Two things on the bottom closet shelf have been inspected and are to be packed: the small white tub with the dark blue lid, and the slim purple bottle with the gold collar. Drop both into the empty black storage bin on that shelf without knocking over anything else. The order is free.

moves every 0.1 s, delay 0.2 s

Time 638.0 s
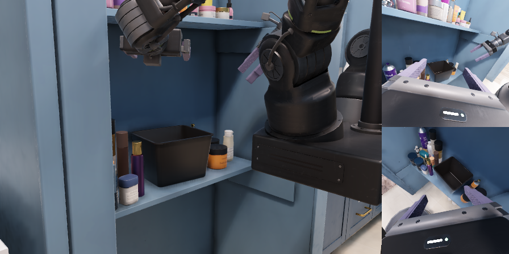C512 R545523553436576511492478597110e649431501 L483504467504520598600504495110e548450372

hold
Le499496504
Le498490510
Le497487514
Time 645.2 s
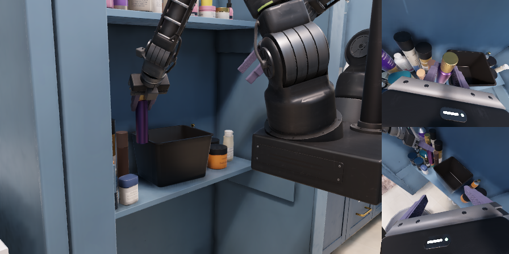C512 R545523553436576511492479597110e649431501 L464545547470566569591500541039e521437457

L526497543501499500500
L526499542501498500500
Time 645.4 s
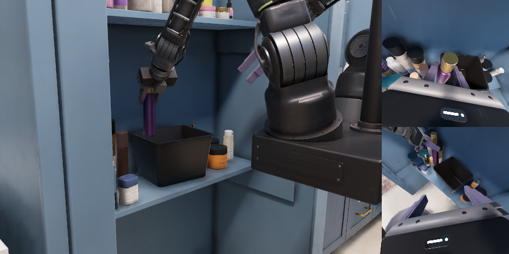C512 R545523553436576511492479597110e649431501 L468544554469566568591500541039e526438462

L527500542
L527500543500499501500
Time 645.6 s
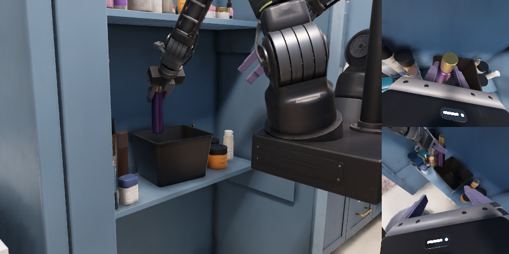C512 R545524553436576511492479597110e649431501 L475544566468566568590500543039e531440468

L526500542
L525499538501499500500e523516524
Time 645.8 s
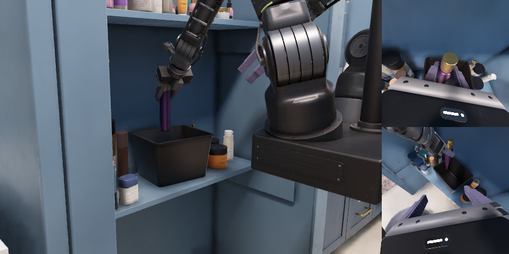C512 R545523553436576511492479597110e649431501 L481544576467566568590500543039e536443475

L522499533501499500500
L516499525
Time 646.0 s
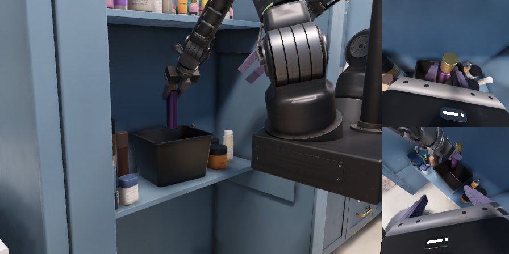C512 R545524553436576511492479597110e649431501 L487545585467566568590500544039e541446480

L510499516
L505499507
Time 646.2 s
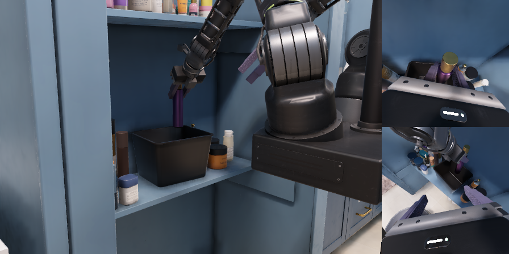C512 R546524553436576511492479597110e649431501 L489545589466566567590500545039e544449483

hold
hold
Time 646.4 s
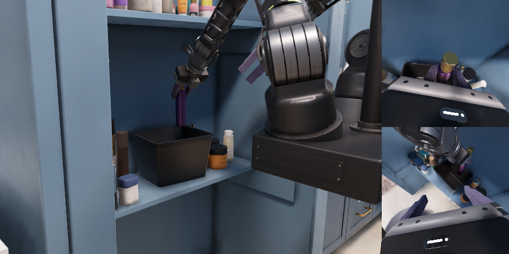C512 R545524553436576511492479597110e649431501 L490545591466566567590500545039e544450484

hold
L500498499
L500499499500499500500
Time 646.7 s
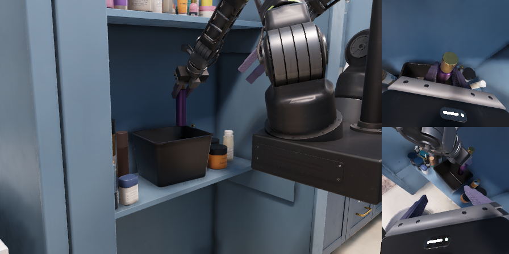C512 R545523553436576511492479597110e649431501 L491545591467566568590500544039e544450484

L499506501
L498514503
L496525505
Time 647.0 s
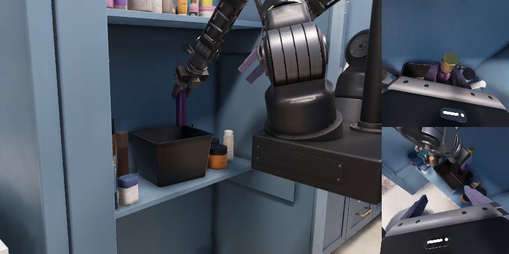C512 R545523553436576511492479597110e649431501 L490546592466566567589500545039e544451485

L494535507
L494542509501500500500
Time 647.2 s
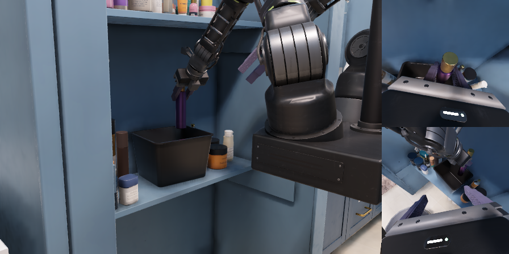C512 R545523553436576511492479597110e649431501 L490550593466566567589500545039e545455489

L495545510
L494546509
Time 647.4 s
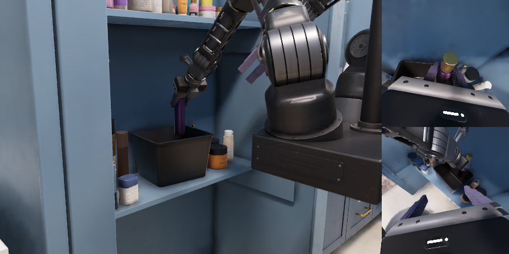C512 R545524553436576511492479597110e649431501 L488559595466566567589500545039e546463494

L495546507e508546520
L498541503e512543516
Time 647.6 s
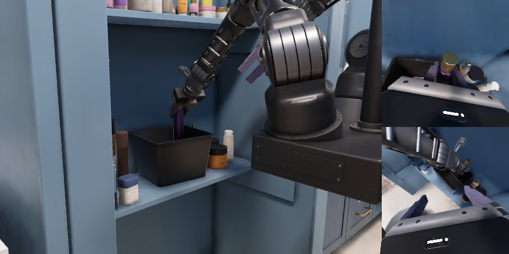C512 R545524553436576511492479597110e649431501 L487569598466566567589500545039e546472499

L500535500
L501525499
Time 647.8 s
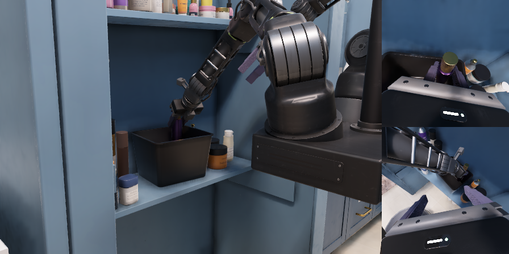C512 R545524553436576511492479597110e649431501 L486580599466566567589500545039e549482503

L501516499500500500515
L500507499
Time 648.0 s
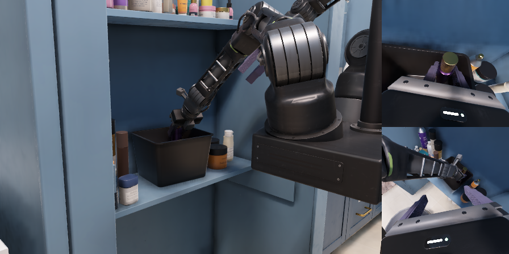C512 R546524553436576511492479597110e649431501 L486588599466565568589500545039e550488504

hold
L500499498
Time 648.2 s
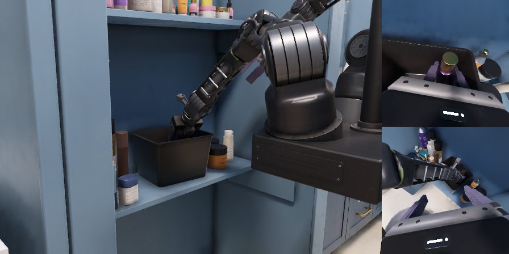C512 R546524553436576511492479597110e649431501 L486590600466566568589500545039e550490505

hold
hold
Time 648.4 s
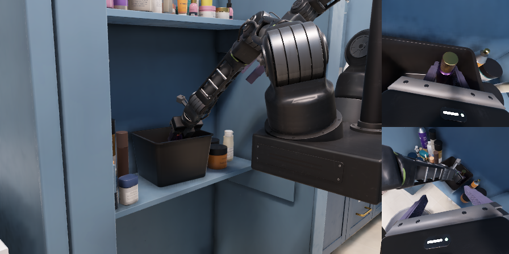C512 R546523553436576511492479597110e649431501 L486590599466566568589500545051e550490505

hold
hold
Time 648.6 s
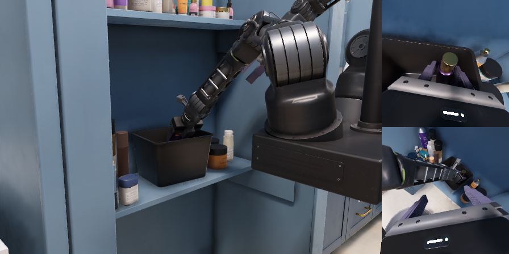C512 R546524553436576511492479597110e649431501 L486590599466566568589500545054e550490505

hold
hold
L499499498
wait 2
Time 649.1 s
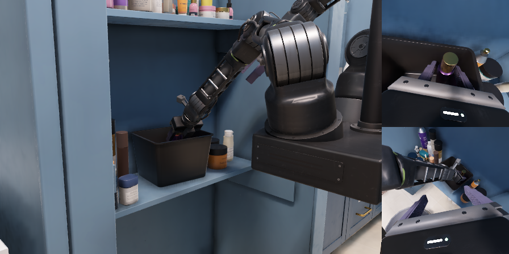C512 R545524553436576511492479597110e649431501 L486590599466566567589500545054e550490505

hold
L502492495
